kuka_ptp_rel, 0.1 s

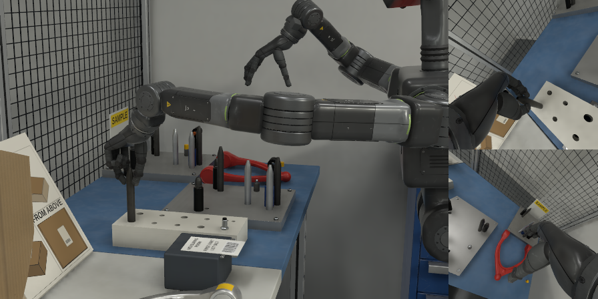R joints 102 61 -60 114 -101 100 -131, 453 -274 315, 0 0 -100, 100 -1 0, 96, tips 15 -12 123, 21 106 124, 4 106 125, -13 107 122, -28 104 102. L joints 100 36 -94 59 96 -55 -3, 683 240 154, 0 0 -100, -90 43 0, 12, tips 15 -31 124, 24 -57 125, 7 -60 125, -10 -40 66, -22 -39 59. Torso joints 255. Base. Camera 157 1599 562, 21 -95 -23, -98 -22 0

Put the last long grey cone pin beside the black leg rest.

L: GRIP(0.0)
L: SET_little({little_x -0.1, little_y -1.2, little_z -0.4})
